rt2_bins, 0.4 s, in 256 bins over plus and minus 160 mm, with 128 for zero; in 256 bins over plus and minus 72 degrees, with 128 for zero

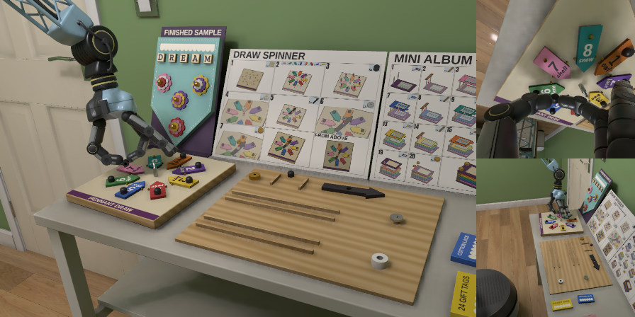R 688 59 68, -19 -24 -95, 45 -88 13, 8, tips 0 -18 158, 30 111 168, 0 14 160, -30 110 168. Camera -135 -589 495, 84 36 -40, 36 -93 -8

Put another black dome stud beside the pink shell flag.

0 116 71 129 136 112 125 255 128 128 128 128 128 128 128 128 128 128 128 128
